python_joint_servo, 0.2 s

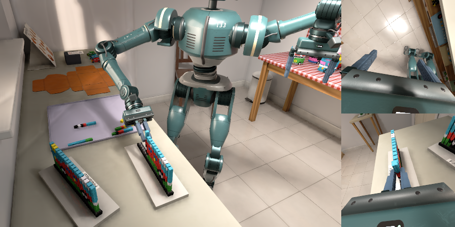R joints 61 49 -88 98 -137 14 27, 558 -109 112, 61 62 -49, 71 -70 0, 13. L joints -1 116 14 112 119 -91 26, 348 391 361, 0 0 -100, 0 -100 0, 110. Torso joints 389. Base. Camera 1187 164 628, -82 -24 -51, -31 95 4
right.servo_j([1.065, 0.860, -1.540, 1.713, -2.387, 0.239, 0.477])
right.gripper.move(0.013)
left.servo_j([-0.011, 2.019, 0.241, 1.959, 2.070, -1.596, 0.453])
left.gripper.move(0.110)
torso.move(0.389)
base.move(0.000, 0.000, 0.000)

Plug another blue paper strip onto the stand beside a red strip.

right.servo_j([1.057, 0.850, -1.536, 1.700, -2.391, 0.235, 0.475])
right.gripper.move(0.008)
